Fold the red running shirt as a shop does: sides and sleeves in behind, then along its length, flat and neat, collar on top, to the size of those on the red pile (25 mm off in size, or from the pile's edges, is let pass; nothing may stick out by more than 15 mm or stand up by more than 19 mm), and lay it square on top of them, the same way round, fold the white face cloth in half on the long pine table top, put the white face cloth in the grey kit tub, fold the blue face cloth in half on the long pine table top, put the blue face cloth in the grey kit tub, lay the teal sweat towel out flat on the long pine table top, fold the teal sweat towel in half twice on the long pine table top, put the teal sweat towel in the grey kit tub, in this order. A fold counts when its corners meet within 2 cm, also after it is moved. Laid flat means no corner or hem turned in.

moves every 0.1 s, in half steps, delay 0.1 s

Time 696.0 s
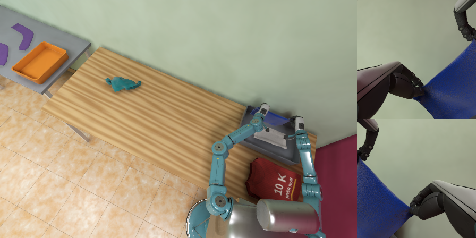C564 R721764385518577562520436574000t516540624i522552625m505543621e720766269 L672764406532577556462564434000t516461625i523446627m503449626e586761325

hold
hold
hold
hold
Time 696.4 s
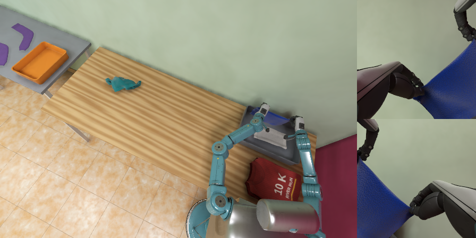C564 R721764385518577562520436574000t516540624i522552625m505543621e720766269 L672764406532577556462564434000t516461625i523446627m503449626e586761325

hold
hold
hold
hold
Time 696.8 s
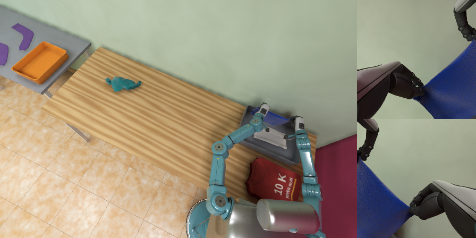C564 R721764385518577562520436574000t516540624i522552625m505543621e720766269 L672764406532577556462564434000t516461625i523446627m503449626e586761325

R501500502 L501500502
R503502501 L503502501
R507502503 L507502503
R509504504 L508506505
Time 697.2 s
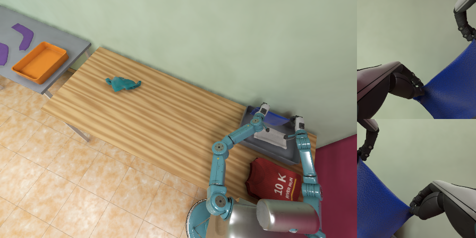C564 R721764386518577562520436574000t516540624i522552625m505543621e719766270 L672764406532576556462564434000t516461625i523446627m503449626e587760325

R511506507502500499500 L511506507502500499500
R512508509 L514508508
R515510510502500499500 L516510511502500499500
R519512512503500501500 L519512512502500499500
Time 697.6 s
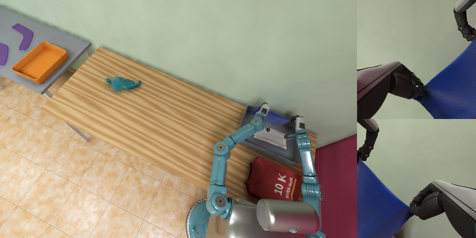C564 R723765387518576562520435573000t516540624i522552625m505543621e719765270 L674765407532576556462565434000t516461625i523446627m503449626e590760325

R522514513503500501500 L521516511502500499500
R522516513 L523518512503500498500
R522518513503500498500 L523520514
R523522514 L523522514503500498500
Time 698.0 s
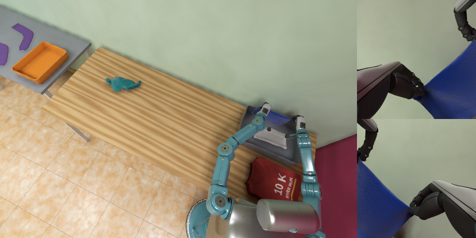C564 R727768389518575563520434573000t516540624i522552625m505543621e718765271 L678768409533575557463566435000t516461625i523446627m503449626e596760323

R522526513504500500500 L521522511
R521526511504500500500 L518526510503498498500
R514528508504500500500 L514528508
R510528505 L510530505503500498500
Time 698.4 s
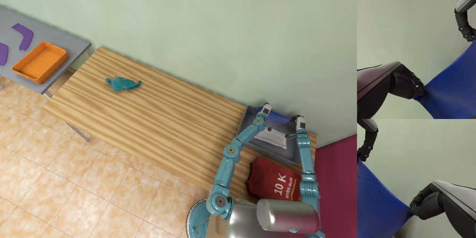C564 R732774392518573565520432571000t516540624i522552625m505543621e716765272 L683773413534573559464568436000t516461625i523446627m503449626e604759319

R507530503502500499500 L507528503
R503530501 L503532501
R502534499 L502534499498500501500
R502536499498500501500 L500536500
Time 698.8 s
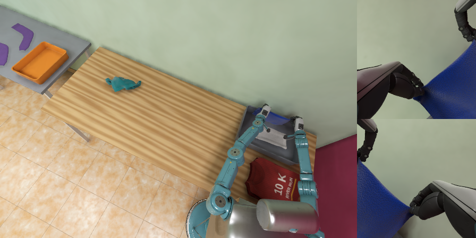C564 R733779393519572567519431570000t516540624i522552625m505543621e714766272 L685780413534572560464569437000t516461625i523446627m503449626e610760317

R500534500 L499532498498500501500
R500532500496500500500 L498528497497500502500
R500528496494500501500 L498528497495500503500
R498524492492502502500 L499524494495500503500e500506500
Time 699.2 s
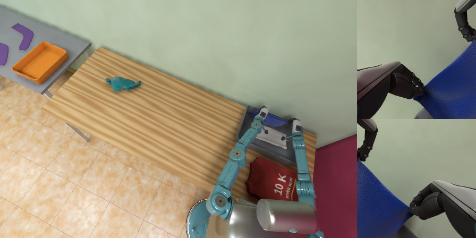C564 R733787393518573566519432571000t516540624i522552625m505543621e712768272 L684787413534574559464568436000t516461625i523446627m503449626e613760314

R496524486492502502500 L498522489493500504500e472520515
R492520484492500502500 L493522485491500505500e453526524
R490520480490498503500 L490522480491500505500e451524523
R489520478490500503500 L491522477491500505500e455520518
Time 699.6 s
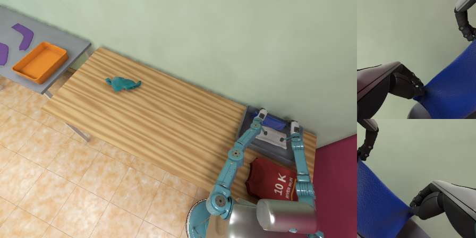C564 R733792390518577561521436574000t516540624i522552625m505543621e714772271 L684792411531577555462564433000t516461625i523446627m503449626e609763316

R491520477489500502500 L491522477491500505500
R492522479489500502500 L491524477491500505500
R492522479490500503500 L491522477491500505500
R488524477490500503500 L489522478491500505500
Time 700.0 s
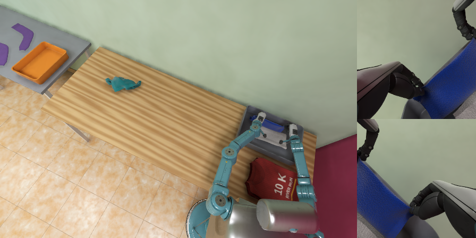C564 R731796386516582555522442579000t516540624i522552625m505543621e718775267 L682797406528581551460558429000t516461625i523446627m503449626e601767319

R488522477490500503500 L489524478491500505500
R489524478489500502500e515508486 L491524477489500505500
R491522477489500502500e513506487 L489520478489500505500
R491520477490500503500 L491520477491502505500
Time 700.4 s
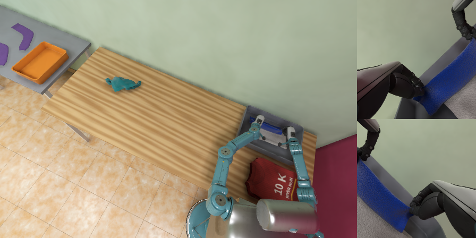C564 R728801381514585550523448582000t516540624i522552625m505543621e720779264 L680801401526585546458553426000t516461626i523447627m503450626e596770320

R489520478490498503500 L489520478493500504500
R490520480492500502500 L489520478493500504500
R491518482494500501500 L493516481493500504500
R491514482494500501500 L492514484493500504500
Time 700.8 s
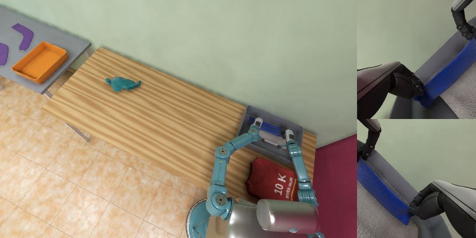C564 R726806376513589544524454586000t515540624i522552625m505543621e722781261 L677806396523589540456546423000t516462626i523447627m503450626e592772321

R492514484494500501500 L492514484495500503500
R493512485497500502500 L493512485497500502500
R495510489497500502500 L494510487497500502500
R497508490497500502500 L497508490497500502500
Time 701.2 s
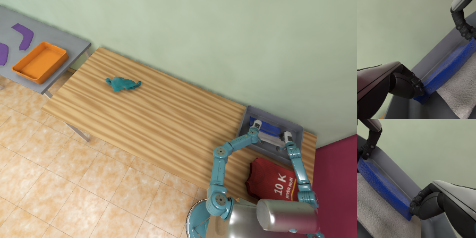C564 R724809372512591541524458587000t515540624i522552625m505543621e723783259 L676809392521591537455542421000t516462626i523447627m503450626e590774321

R497506490496500500500 L496508493497500502500
R497506490 L496506493
R497504495498500501500 L498504492498500501500
R498504497498500501500 L499502494498500501500
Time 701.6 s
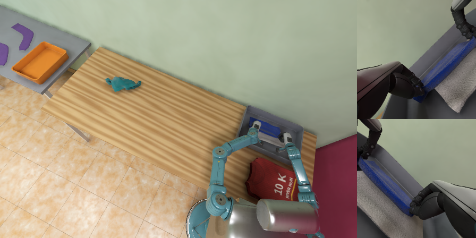C564 R724810370511592538525460588000t515540624i522552625m505543621e724784258 L675811390520592535455540420000t516462626i523447627m503450626e589774321

hold
R499502498 L499502498
hold
hold
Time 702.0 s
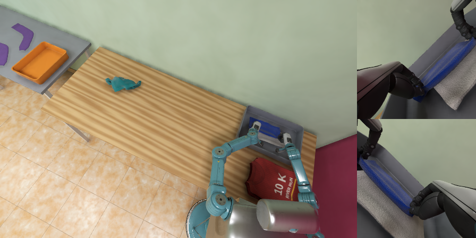C564 R723811369511592538525461589000t516540624i522552625m505543621e724784258 L675811390519592534455539420000t516462626i523447627m503450626e588775321

hold
R499502498498500501500 L500502500498500501500
R499504498496500500500 L499506498497500502500
R499508498496500500500 L499508498495500503500
R499510498494500501500 L499510498495500503500
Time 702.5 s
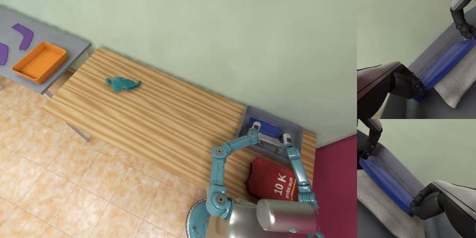C564 R723812369510593537525462589000t515540624i522552625m505543621e724784258 L674812389519592533454538419000t516462626i523447627m503450626e588775321

R498510497 L499508498495500503500
R499506498497500502500 L498508497
L499504498498500501500
hold
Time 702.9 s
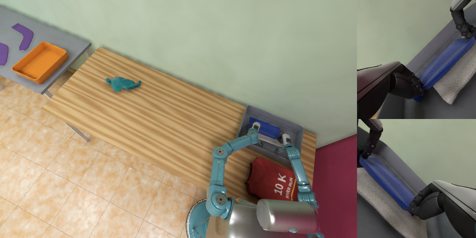C564 R723814368509594533526465590000t516540624i522552625m505543621e723784258 L674814389517594530454534418000t516462626i523447626m503450626e589774321

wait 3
Rt503527488
Rt502520492i498487494m500503501 Lt502474489i496517493m502505496
Rt500502498i499501498m499511502 Lt500493496i498501498m501494499
Rt500488500i499512500m500523505 Lt500510499i500488500m501486500
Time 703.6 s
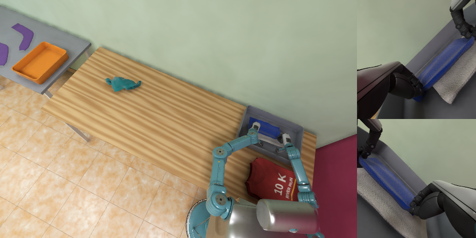C564 R723814368509594533526466590000t515540624i522553626m505544621e723784259 L674814389517594530454534418000t515462625i521446627m503449625e589774321

Rt500484501i500514500m499520504 Lt502514500i503485500m500488500
Rt500484501i500514500m499518502 Lt501516500i502485499m500487501
Rt500493500m499510500 Lt500507500i501494499m500493500
Ri500502500m500504500
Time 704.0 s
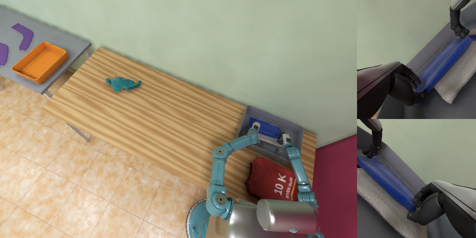C564 R723814368509594533526466590024t515527624i521567625m504566625e723784259 L674814389517594530454534418025t515474625i521432626m504435625e589774321

Ri500498500m500499500 Li500501500
Lt500499500
Rm500499500
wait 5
R499500498497500499500 L500500500498500501500
hold
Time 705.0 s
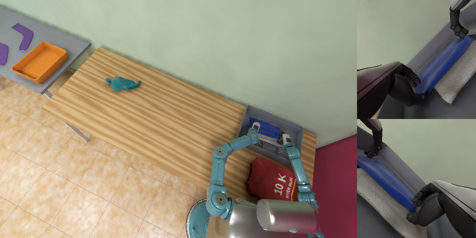C564 R723814368509594533526466590028t515525624i521569625m504568625e723784259 L674814389517594530454534418028t515475624i521431625m504431625e589774321

R499498498496500500500 L499498498497500502500
R500498500494500501500 L499496498495500503500
R500496500492500502500 L500494500493500504500
R500494500 L500494500495500503500
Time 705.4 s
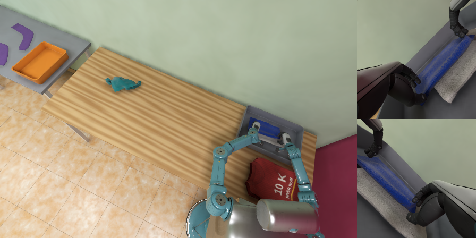C564 R723813368509595529526469592028t515525624i521569625m504568625e723782259 L674813388515595527453531417028t515475624i521431625m504431625e590774321

R500490500497500502500 L500492500495500503500
R501486502497500502500 L501488502
R501482502 L501482502
R502476503 L502474503
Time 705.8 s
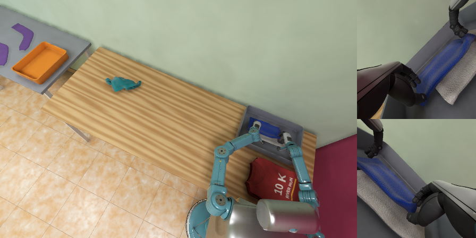C564 R723811368507596527526472593028t515525624i521568625m504568625e723780261 L674811388513596524453527416028t515475624i521431625m504431625e591771321

R502470503 L502468503
R502468503 L502468503
R502470503 L502470503
R500474504 L502476503
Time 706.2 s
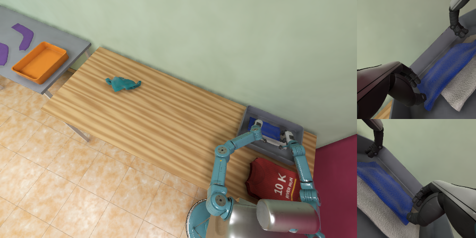C564 R723805369507596526526473593028t515525624i521568625m504568625e723778262 L674805389513596524453527416028t515475624i521431625m504431625e592769322

R502484503 L502484503
R501494502 L501492502
hold
hold
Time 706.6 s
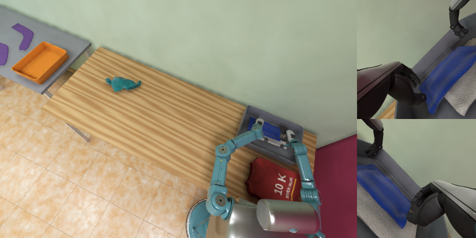C564 R723802369507596526526473593028t515525624i521568625m504568625e723776263 L674802390513596524453527416028t515475624i521431625m504431625e592767323

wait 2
R501502502
R502506503
R503510505
R504512507
R507514508
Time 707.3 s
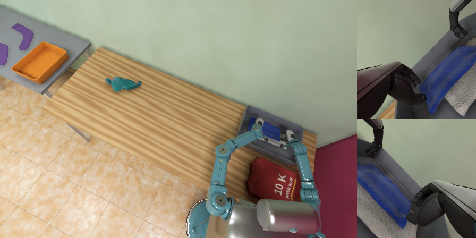C564 R724803370507596526526473593028t515525624i521568625m504568625e723776263 L674802390513596524453527416028t515475624i521431625m504431625e592767323

R507516508
R507518508
R504518507
R502518503
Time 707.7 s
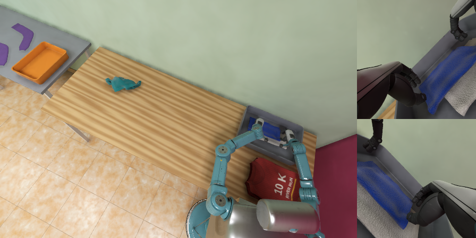C564 R725806372507596526526473593028t515525624i521568625m504568625e721776264 L674802390513596524453527416028t515475624i521431625m504431625e592767323

R499520503
R501520502
R502516503
R502510503
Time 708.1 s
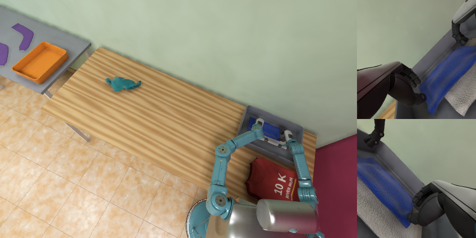C564 R725810372507596526526473593028t515525624i521568625m504568625e720777265 L674802390513596524453527416028t515475624i521431625m504431625e592767323

R501506506
R502502508
R505502509
R505502509
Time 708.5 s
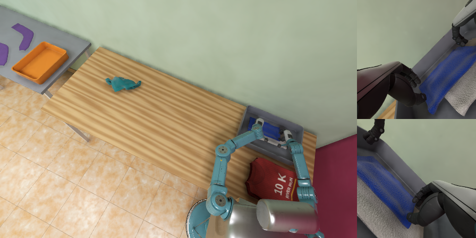C564 R726812373507596526526473593028t515525624i521568625m504568625e719777266 L674802390513596524453527416028t515475624i521431625m504431625e592767323

R505500511
R505500511
R503500510
R502500508
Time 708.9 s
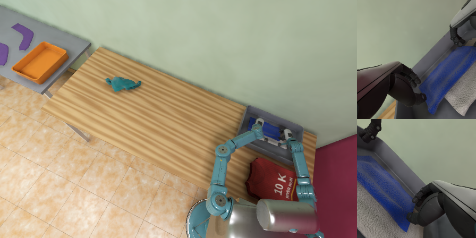C564 R727812376507596526526473593028t515525624i521568625m504568625e717775268 L674802390513596524453527416028t515475624i521431625m504431625e592767323

R503500505
R502500503
R501500502
hold
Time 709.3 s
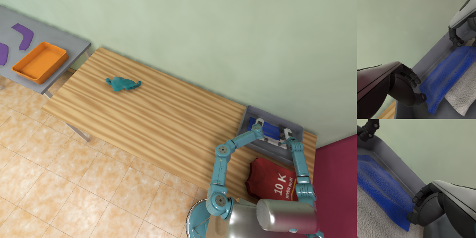C564 R727812377507596526526473593028t515525624i521568625m504568625e716773269 L674802390513596524453527416028t515475624i521431625m504431625e592767323

hold
L500496500
L499492498
L498484497
L497478495498500501500
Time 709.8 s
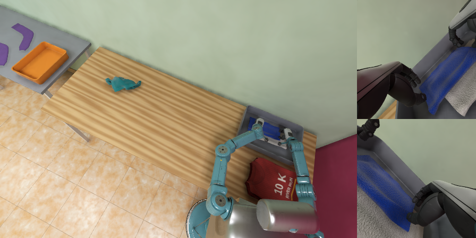C564 R727812377507596526526473593028t515525624i521568625m504568625e715773269 L674801390513596524453527416028t515475624i521431625m504431625e592767323

L494470490
L489468486497500502500
L486468481
L485470479497500502500
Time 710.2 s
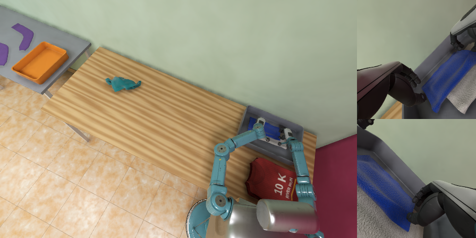C564 R727812377507596526526473593028t515525624i521568625m504568625e715773269 L673796387513597523452526416028t515475624i521431625m504431625e590765324

L484472477
L482472474497500502500
L476474468495500503500e470488509
L469476465494500501500e463488508
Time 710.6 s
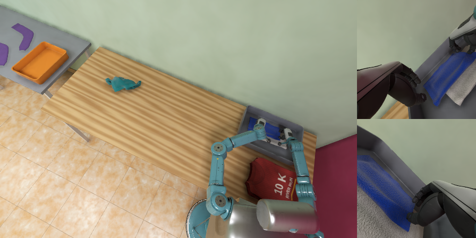C564 R727812377507596526526473593028t515525624i521568625m504568625e715773269 L669790382511597521452524415028t515475624i521431625m504431625e585763325

L463480462494500501500
L459480459495500503500
L461484458495500503500
L467488464495500503500
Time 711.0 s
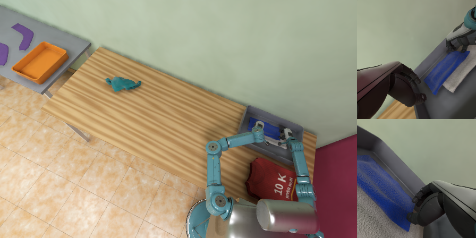C564 R727812377507596526526473593028t515525624i521568625m504568625e715773269 L661784373510598517452520415028t515475624i521431625m504431625e577762327

L476492475
L483494484
hold
L499500498498500501500
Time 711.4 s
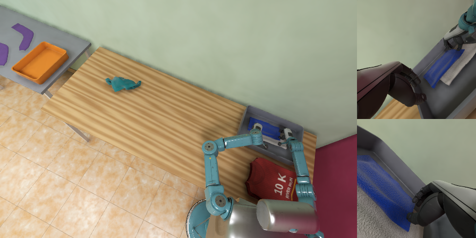C564 R727812377507596526526473593028t515525624i521568625m504568625e715773269 L656783368509598516452518414028t515475624i521431625m504431625e571762327

hold
hold
hold
R503500498 B500500501
R510500494500502500500 B500500503
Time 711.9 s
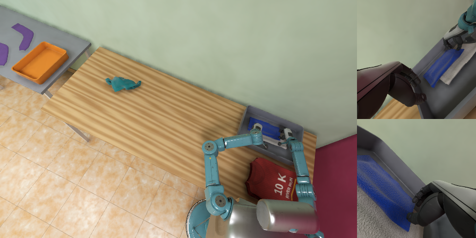C564 R727812377507596526526473593028t515525624i521568625m504568625e715773269 L656783368509599515452517414028t515475624i521431625m504431625e571762327

R519500489 B500500507
R525500483500504500500 B500500511
R531500479500506500500e531508479 B500500514
R538500474500508500500e535506476 B500500516
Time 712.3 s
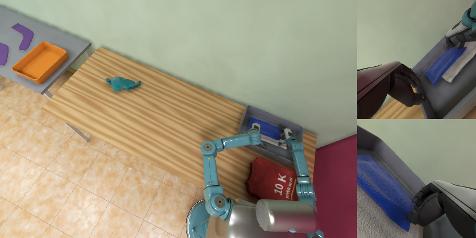C564 R727812377507596527526472593028t515525624i521568625m504568625e717775269 L652783369508599515454517413028t515475624i521431625m504431625e569762326

R545500470500508500500 B500500518
R549502465500508500500 B500500520
R551502464500508500500 B500500522
R551502464500508500500 B500500522
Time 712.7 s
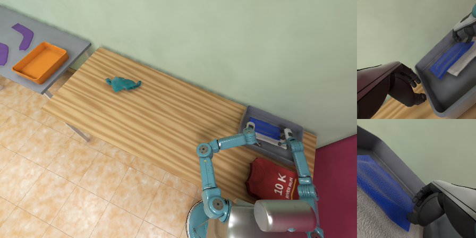C564 R727812377508596527526472592028t515525624i521568625m504568625e721777269 L644783370508598516458517411028t515475624i521431625m504431625e563762323

R552498466500508500500 B500500521
R550500467500508500500 B500500520
R545500470500508500500 B500500519
R539500472500508500500 B500500517
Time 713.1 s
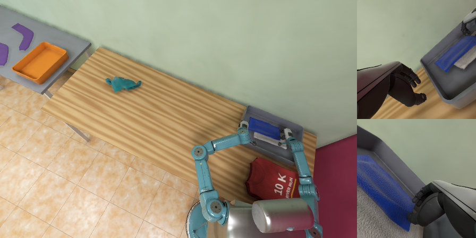C564 R727812377507596527526472593028t515525624i521568625m504568625e725779269 L632783372506599516465517408028t515475624i521431625m504431625e555762319

R535500476500506500500 B500500515
R529500482500504500500 B500500512
R519502489500504500500 B500500508
R510500494 B500500504
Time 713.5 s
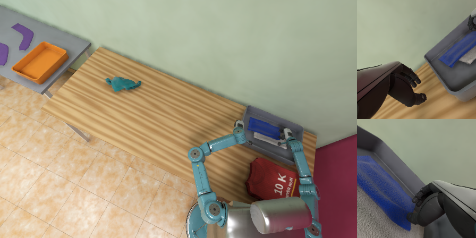C564 R727812377507596527525472593028t515525624i521568625m504568625e726780270 L626783372506599516468517407028t515475624i521431625m504431625e550762316

R503500498
R502500499
hold
hold
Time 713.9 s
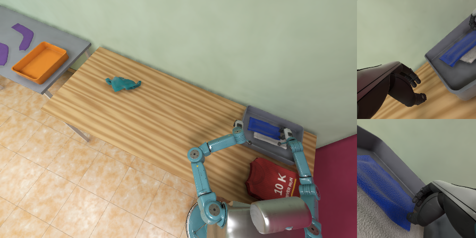C564 R727812377508596527526472592028t515525624i521568625m504568625e727780270 L625783373506599516469517407028t515475624i521431625m504431625e549762316

hold
R500502500498500501500
R500502500494498501500
R500504500489498502500
R499506498486496504500
R497508499484496505500
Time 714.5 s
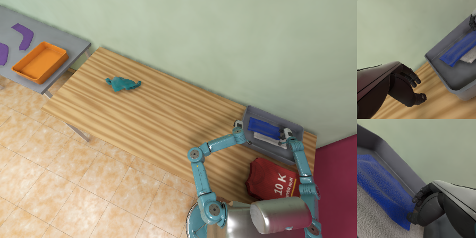C564 R727813377507597524525475593028t515525624i521568625m504568625e726779271 L625783373506599516469517407028t515475624i521431625m504431625e549762316

R497506499484496505500
R499506498483496503500
R499506498485496502500
R499506498488498503500
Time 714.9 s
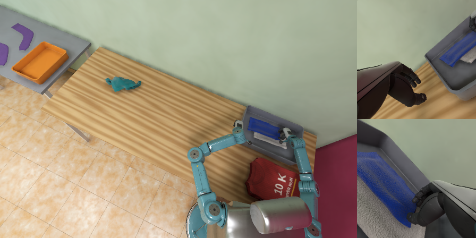C564 R727814376503599512523488597028t515525624i521568625m504568625e724776275 L625783373506599516469517407028t515475624i521431625m504431625e549762316

R498502501492498502500
Rt500502500i500498500
R500500500t500506499i500496499m500498500
Rt501508499i500495499
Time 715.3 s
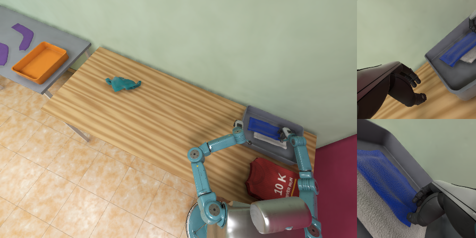C564 R726815376501600506521494598028t515525624i521568625m504568625e722773277 L625783373506599516469517407028t515475624i521431625m504431625e549762316

Rt500506499m500497499
Rt500502500m500498500
Rt500499500
Rt500498501i500501501
